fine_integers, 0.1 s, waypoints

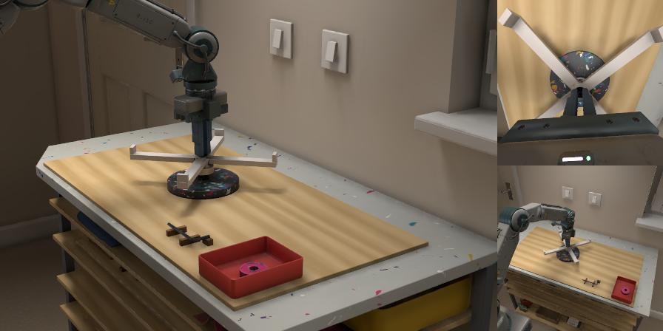R 670 -87 95, 1 1 -100, 98 19 1, 9. Camera -107 -1462 599, 52 79 -33, 84 -55 -1
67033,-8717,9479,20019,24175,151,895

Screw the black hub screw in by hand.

67007,-8739,9425,28955,12248,119,609
